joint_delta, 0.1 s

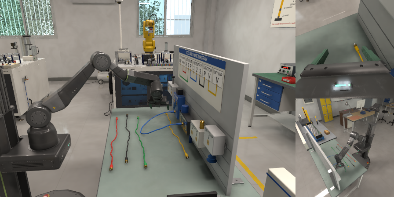R joints -17 59 47 40 56 -73, 755 289 60, 20 62 -76, 95 -31 0, 110. Torso joints 394. Base. Camera 546 -1083 570, 9 95 -31, 100 -9 0

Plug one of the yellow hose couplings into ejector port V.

R496534473503492498500 B500500500
